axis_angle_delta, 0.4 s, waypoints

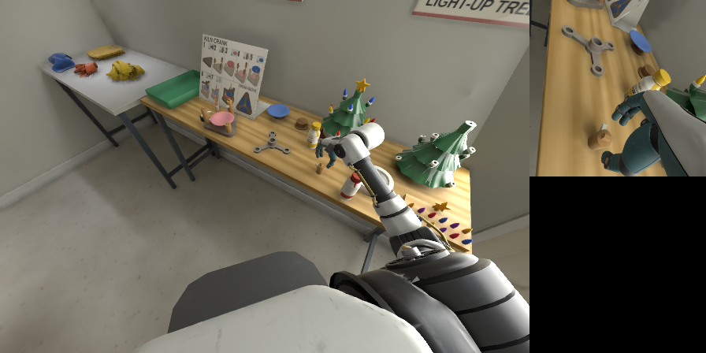R 473 -395 80, 0 0 -100, 100 8 0, 48, tips 15 15 124, 24 78 125, 6 78 125, -10 40 66, -22 39 59. Base. Camera 63 -26 615, 59 -16 -79, -27 -96 0

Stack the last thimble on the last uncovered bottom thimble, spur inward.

position: 0.0 0.0 -2.9; gripper: 3.7; thumb: 0.0 0.7 0.0; index: 0.0 -0.5 0.0; middle: 0.0 -0.5 0.0; ring: 0.0 0.0 -0.1; little: 0.0 0.0 0.0
base: -0.1 0.0 0.0
